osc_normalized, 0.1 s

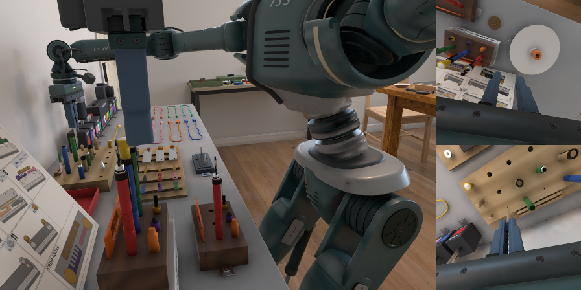R 583 -399 138, -1 0 -100, 29 96 0, 4. L 382 356 290, 1 -1 -100, 0 100 -1, 27. Base. Camera 378 633 354, -21 -93 -30, -97 24 -5

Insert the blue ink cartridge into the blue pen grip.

[-0.011, 0.066, 0.123, 0.000, 0.000, 0.000, 1.00, 0.000, 0.000, 0.000, 0.000, 0.000, 0.000, 0.51, 0.000, 0.000, 0.000]
